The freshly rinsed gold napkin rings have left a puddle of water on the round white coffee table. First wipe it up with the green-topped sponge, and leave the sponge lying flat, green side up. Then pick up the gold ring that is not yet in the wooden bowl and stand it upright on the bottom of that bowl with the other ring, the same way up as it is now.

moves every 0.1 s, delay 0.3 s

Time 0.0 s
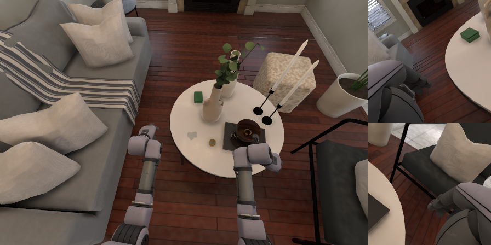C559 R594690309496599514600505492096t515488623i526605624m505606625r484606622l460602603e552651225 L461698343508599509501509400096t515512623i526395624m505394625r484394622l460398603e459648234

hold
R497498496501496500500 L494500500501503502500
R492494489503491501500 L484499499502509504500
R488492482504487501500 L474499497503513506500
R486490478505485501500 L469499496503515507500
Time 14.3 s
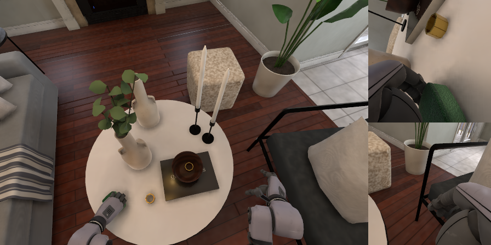C559 R574675281474592528575502566096t515488623i526605624m505606625r484606622l460602603e548651174 L419714265467588535429501430043t514485624i523426626m505428626r487432622l468434610e419636160

L525504524
L525504523
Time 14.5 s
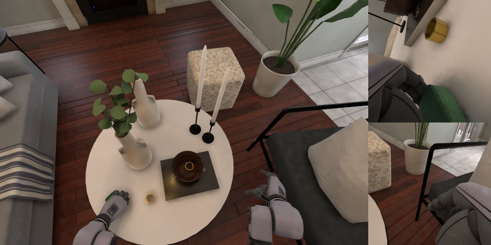C559 R574675281474592528575502566096t515488623i526605624m505606625r484606622l460602603e548650175 L423714267467588534429500430042t513487625i522432625m505429626r487432622l468434610e424638161

L523504521
L520504518
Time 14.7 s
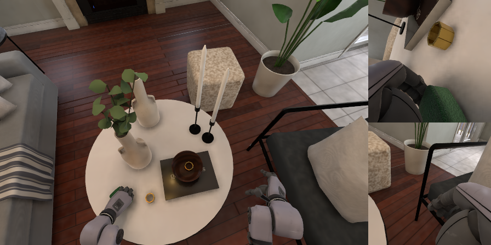C559 R574675281474593528575502566096t515488623i526605624m505606625r484606622l460602603e548650175 L428714272467588534429500430042t514488625i522433624m505430626r487432622l468434610e430642164

L513504510
L506504504
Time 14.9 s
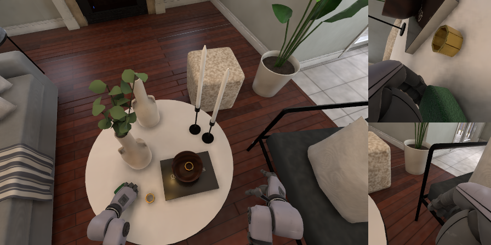C559 R574675281474592528575502566096t515488623i526605624m505606625r484606622l460602603e548651175 L432714276467588534429500430043t514488625i522432624m505430626r487432622l468434610e436645168

hold
hold
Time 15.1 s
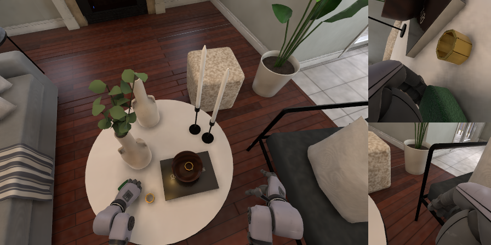C559 R574675281474592528575502566096t515488623i526605624m505606625r484606622l460602603e548651175 L435714280467588534429500430042t514488625i522433624m505430626r487432622l468434610e441646171

L499494501
L494485503
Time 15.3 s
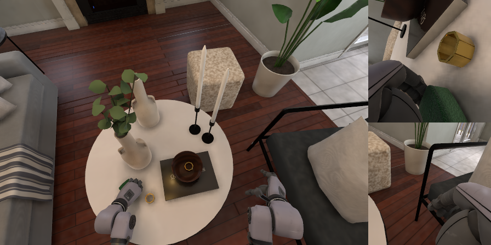C559 R574675281474592528575502566096t515488623i526605624m505606625r484606622l460602603e548651175 L436714280467588534429500430043t514488625i522432624m505430626r487432622l468434610e442647172

L480484509
L464490514
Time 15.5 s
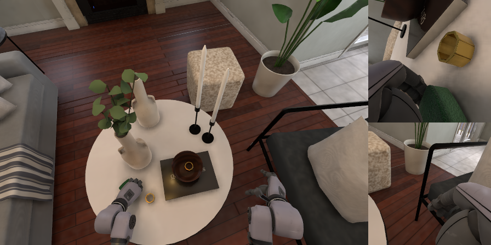C559 R574675281474592528575502566096t515488623i526605624m505606625r484606622l460602603e548651175 L436714280467588534429500430043t514488625i522431625m505429626r487432622l468434610e442647172

L453495517
L451497518
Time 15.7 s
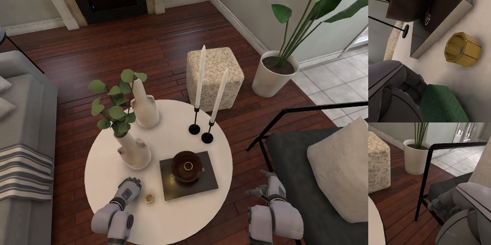C559 R575675281474593528575501566096t515488623i526605624m505606625r484606622l460602603e547651175 L434710281467588533429500430045t515487625i523427626m505428626r487432622l468434610e440647172

L457501516
L463507514
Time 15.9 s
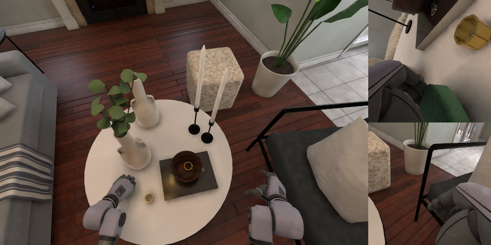C559 R575675281474593528575502566096t515488623i526605624m505606625r484606622l460602603e548651175 L426709284467588533429500430045t515487625i523427626m505428626r487432622l468434610e431647174

L478513508
L490516503
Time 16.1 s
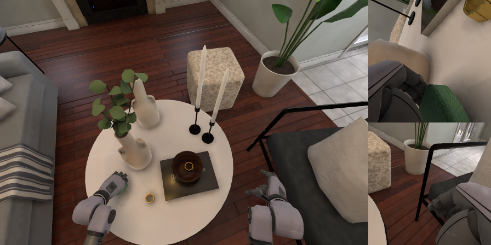C559 R574675281474592528575502566096t515488623i526605624m505606625r484606622l460602603e548651175 L416709288467588533429500430045t515487625i523427626m505428626r487432622l468434610e419646177

L499512500
hold
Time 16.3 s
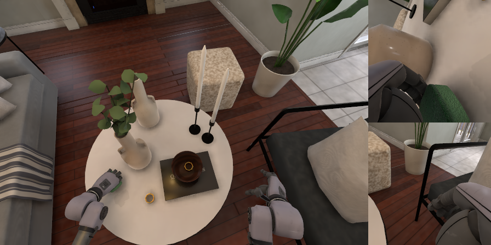C559 R574675281474592528575502566096t515488623i526605624m505606625r484606622l460602603e548651175 L408710290467588533429500430045t515487625i523426626m505428626r487432622l468434610e410644181

hold
hold
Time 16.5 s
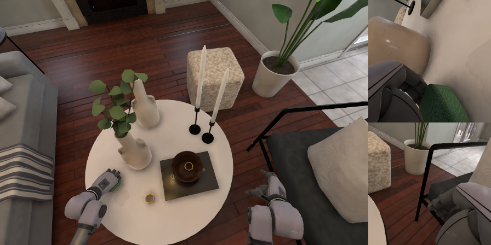C559 R574675281474592528575502566096t515488623i526605624m505606625r484606622l460602603e548651175 L407713291467588534429500430045t515487625i523426626m505428626r487432622l468434610e409644183

Lt501494500i500501500m500500499r500500501l499497500
Lt501501500i501492500m500491500r499490501l497488501
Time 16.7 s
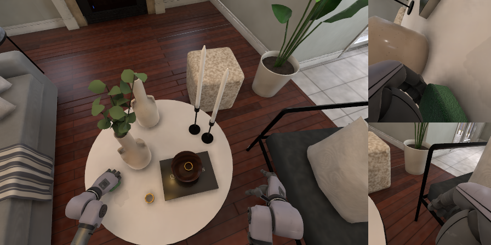C559 R575675281474592528575502566096t515488623i526605624m505606625r484606622l460602603e548651175 L407714291467588534429500430045t514487625i523427626m505428626r487432622l468434610e409644183

Lt501510500i502483500m500482500r498482501l495477499
Lt500512500i502482500m500481500r498478499l495478498
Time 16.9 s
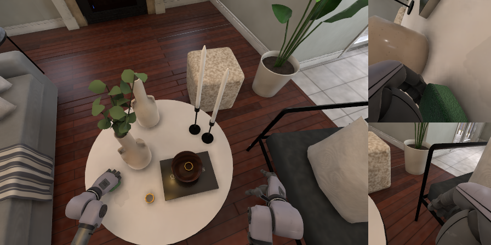C559 R574675281474592528575502566096t515488623i526605624m505606625r484606622l460602603e548651175 L407714291467588534429500430045t514487625i523427626m505428626r487432622l468434610e409644183

Lt500511499i502484499m500486499r498481498
Lt500506499i501487499m500494499r499490499
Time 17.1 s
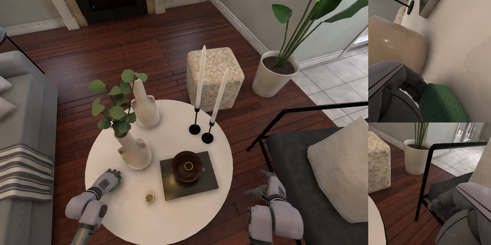C559 R574675281474592528575502566096t515488623i526605624m505606625r484606622l460602603e548651175 L407714291467588534429500430048t515488625i523425626m505425626r487429623l467430610e409644183

Lt500501500i501490499m500499500r500498500
Lt500499500r500501500
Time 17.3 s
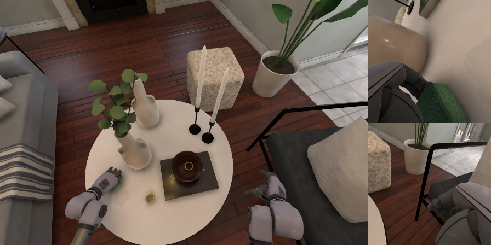C559 R574675281474592528575502566096t515488623i526605624m505606625r484606622l460602603e548651175 L407714291467588534429500430071t515497625i524413626m505409626r486412623l463410609e409644183

L501494499
L502483499i500499500
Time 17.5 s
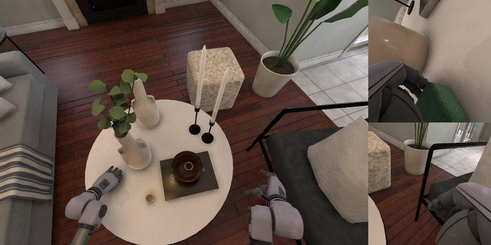C559 R574675281474592528575502566096t515488623i526605624m505606625r484606622l460602603e548651175 L407714291467588534429500430080t515501624i525405625m505406625r485405622l462408608e409644183

L501471495i500504500
L498463489i499505501
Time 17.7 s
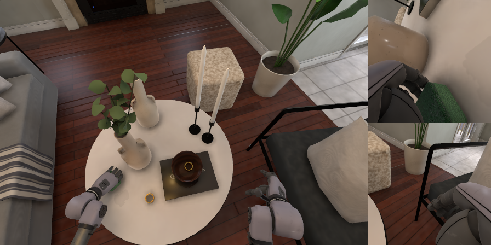C559 R574675281474592528575502566096t515488623i526605624m505606625r484606622l460602603e548651175 L407714291467588534429500430081t515500625i525402625m505407626r485406622l462408608e409644183

L493464478i500505501
L487469466
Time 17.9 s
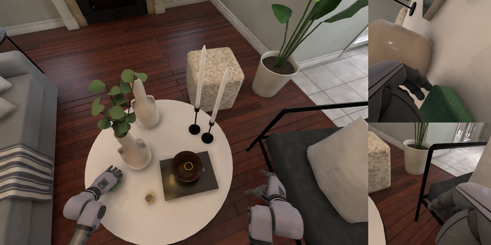C559 R575675281474593528575502566096t515488623i526605624m505606625r484606622l460602603e548651175 L408709290467588533429500430081t515499624i525401625m505407626r485406622l462408608e408643182

L486478463i500501500
L488484468
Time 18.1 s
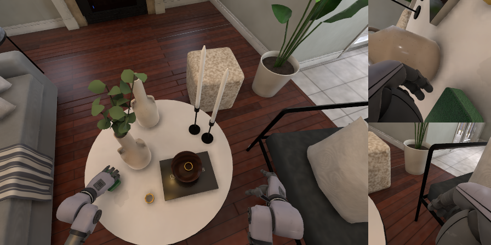C559 R575675281474592528575502566096t515488623i526605624m505606625r484606622l460602603e548651175 L407704289467588533429500430079t515499624i525404625m505407626r485406622l462408608e403640179

L493490481
L498496492
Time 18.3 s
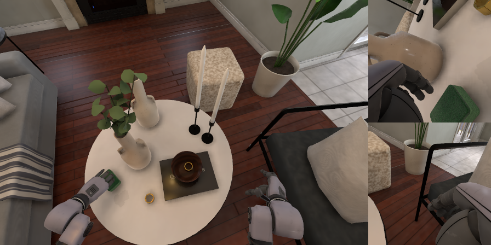C559 R575675281474592528575502566096t515488623i526605624m505606625r484606622l460602603e548651175 L404696280467588533429500430078t515499624i525407626m505407626r485406622l462408608e394632173

hold
hold
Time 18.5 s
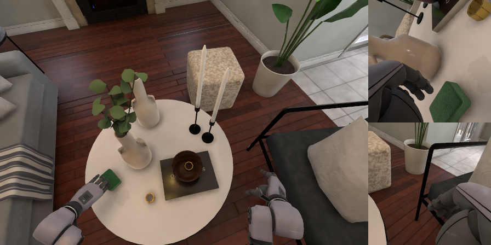C559 R574675281474592527575502566096t515488623i526605624m505606625r484606622l460602603e548651175 L402693274467588533429500430078t515499624i525407626m505407626r485406622l462408608e386622169

hold
B499500498
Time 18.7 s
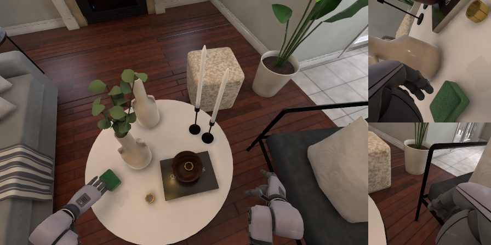C559 R574675281474592528575502566096t515488623i526605624m505606625r484606622l460602603e548651175 L402692273467588533429500430078t515499624i525407626m505407626r485406622l462408608e383618168

B495499489
B488497476
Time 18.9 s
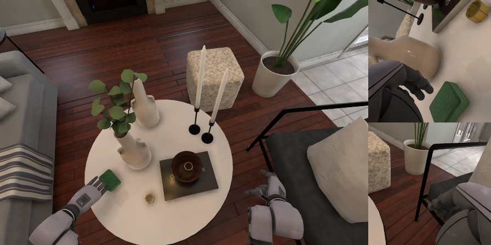C559 R575675281474593528575502566096t515488623i526605624m505606625r484606622l460602603e548651175 L402692273467588533429500430078t515499624i525407626m505407626r485406622l462408608e383618168

B481496462
B476495450
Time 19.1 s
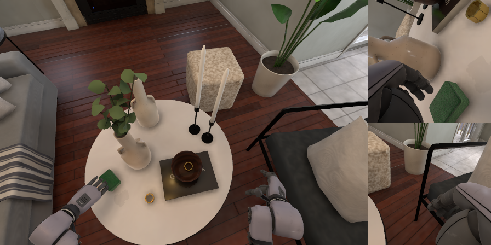C559 R574675281474592528575502566096t515488623i526605624m505606625r484606622l460602603e548651175 L402692273467588533429500430078t515499624i525407626m505407626r485406622l462408608e383619168

B471494440
B467494433
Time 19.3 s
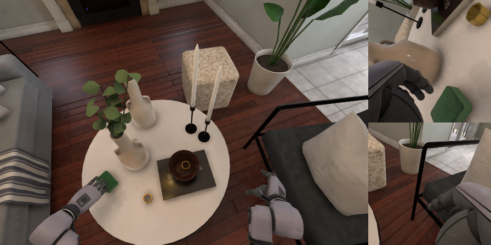C559 R574675281474592528575501566096t515488623i526605624m505606625r484606622l460602603e548651176 L402692274467588534429500430078t515499624i525407626m505407626r485406622l462408608e384619167

B464493427
B462493420
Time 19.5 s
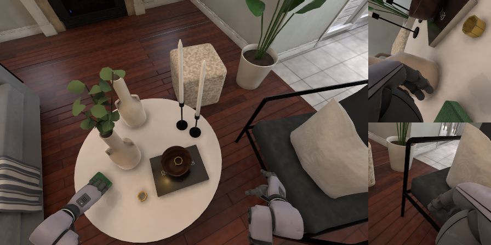C559 R575675281474593527575502566096t515488623i526605624m505606625r484606622l460602603e548651177 L402692273467588533429500430078t515499624i525407626m505407626r485406622l462408608e384619167

B462493421
B463494423
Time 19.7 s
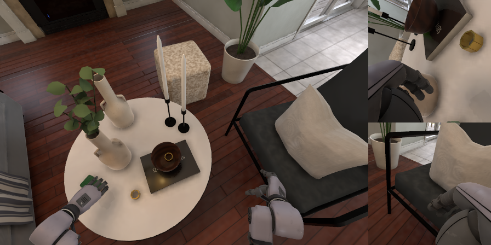C559 R575675281474592528575502566096t515488623i526605624m505606625r484606622l460602603e548651174 L402692273467588533429500430078t515499624i525407626m505407626r485406622l462408608e384619168

B464494426
B467494432
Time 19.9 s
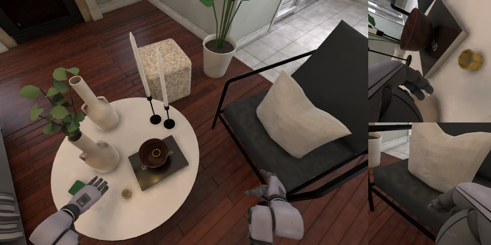C559 R575675281474592527575502566096t515488623i526605624m505606625r484606622l460602603e548651178 L402692273467588533429500430078t515499624i525407626m505407626r485406622l462408608e384619167

B472494441
B477495452
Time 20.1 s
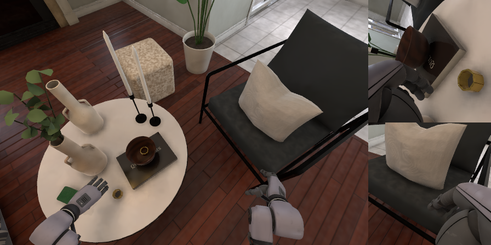C559 R575675281474592528575502566096t515488623i526605624m505606625r484606622l460602603e548651178 L402692273467588533429500430078t515499624i525407626m505407626r485406622l462408608e384619167

B483497466
B489498478
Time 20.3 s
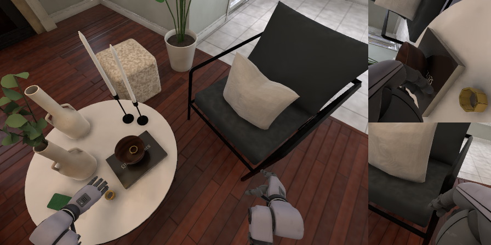C559 R575675281474592528575502566096t515488623i526605624m505606625r484606622l460602603e548650177 L402692273467588533429500430078t515499624i525407626m505407626r485406622l462408608e384619167

hold
hold
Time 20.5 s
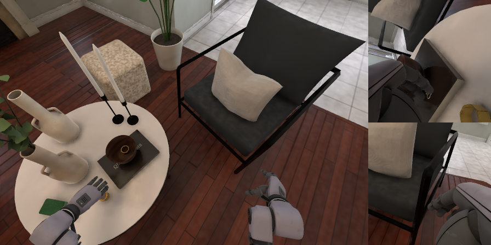C559 R575675281474592528575502566096t515488623i526605624m505606625r484606622l460602603e548650175 L402692273467588533429500430078t515499624i525407626m505407626r485406622l462408608e383619169

hold
hold
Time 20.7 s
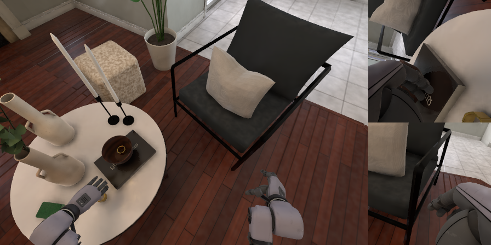C559 R574675281474592528575502566096t515488623i526605624m505606625r484606622l460602603e548650175 L402692273467588533429500430078t515499624i525407626m505407626r485406622l462408608e384619168

hold
hold
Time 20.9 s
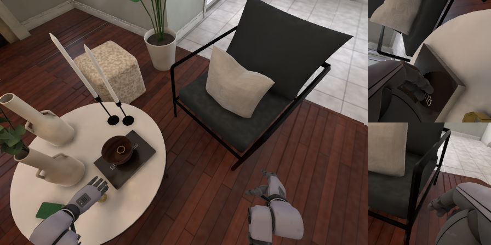C559 R574675281474592528575502566096t515488623i526605624m505606625r484606622l460602603e548650175 L402692273467588533429500430078t515499624i525407626m505407626r485406622l462408608e384619168

Lt500501500i500499500
Lt500504500i500496500m500498500r501509500l500502501
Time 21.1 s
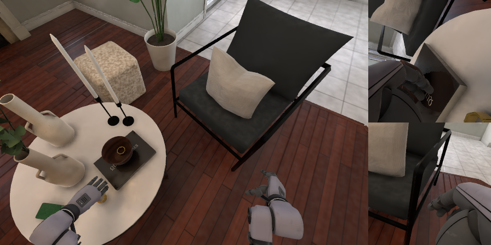C559 R574675281474592528575502566096t515488623i526605624m505606625r484606622l460602603e548651175 L402692273467588533429500430078t515499624i525407626m505407626r485406622l462408608e384619168

Lt500508500i501492500m500493500r503530491l505522503
Lt500510499i501493500m500489500r504548468l510548489
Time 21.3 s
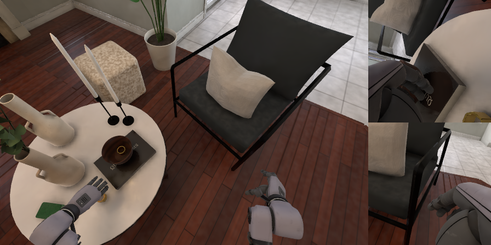C559 R575675281474593528575502566096t515488623i526605624m505606625r484606622l460602603e548651175 L402692273467588533429500430078t515499624i525407626m505407626r485406622l462408608e383619168

Lt500508499i501493499m500490500r503541452l510552462
Lr501522460l505530451
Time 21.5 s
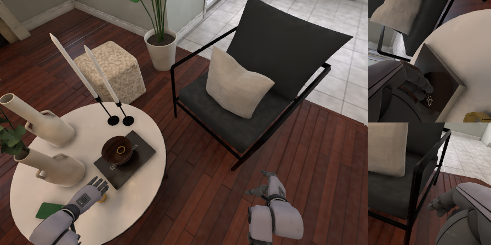C559 R575675281474592528575502566096t515488623i526605624m505606625r484606622l460602603e548651175 L402692273467588533429500430083t515502624i525404626m505406626r486412622l463409609e383619168

Li500497499l501506464
Lr500501493l499498487
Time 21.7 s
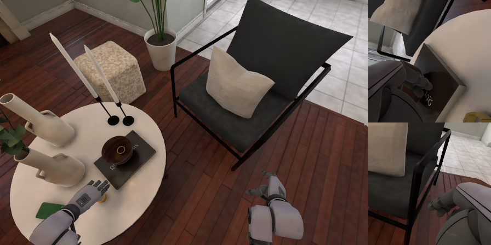C559 R574675281474593528575502566096t515488623i526605624m505606625r484606622l460602603e548651175 L402692273467588533429500430096t515509624i526398626m505398626r488448601l470446605e383619168

Lt500497501i500501500r500500494l500499496
L500503497500497500500t500493501i500505501m500503500
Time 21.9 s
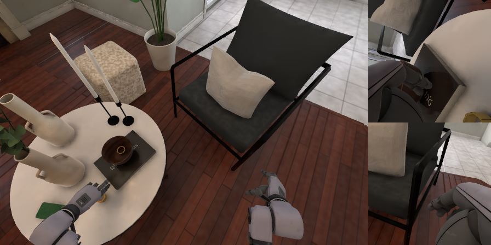C559 R574675281474592528575502566096t515488623i526605624m505606625r484606622l460602603e548651175 L402692273467588533429500430096t515511623i526396625m505395626r489460573l474465568e384619168

L499507493500493500500t500492501i499506501m500507500
L499511489500489500500i499506500m500510499
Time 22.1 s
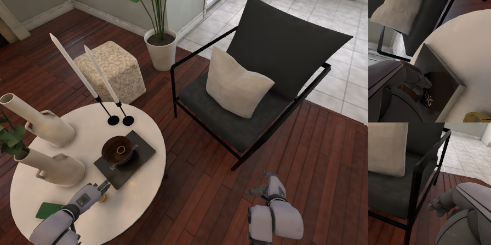C559 R575675281474592528575502566096t515488623i526605624m505606625r484606622l460602603e548651175 L402692273467588533429500430096t515511623i526395624m505394626r489460570l473463561e384619168

L499513487500487500500t500496500i500505500m500504500
L499513488500487500500i500504500m500504500
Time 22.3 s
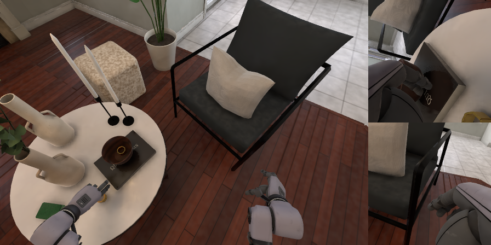C559 R574675281474592528575502566096t515488623i526605624m505606625r484606622l460602603e548651175 L402693273467588533430500429096t515509624i526397625m505395626r489460567l473463560e385619168

L499511490500489500500t500496500i500501500
L499508493500493500500t500489501i500505501m500507500r500500498l500500498
